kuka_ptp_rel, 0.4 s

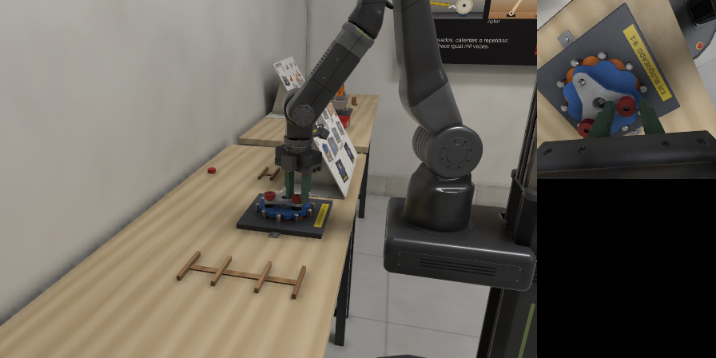R joints -17 28 117 -1 35 134, 389 30 71, 0 -1 -100, -89 45 0, 37. Torso joints 485. Base. Camera 184 1013 494, 26 -90 -35, -96 -27 0

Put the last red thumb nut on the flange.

PTP_REL {A1 4.93, A2 -2.97, A3 -6.84, A4 0.14, A5 9.81, A6 -5.10}
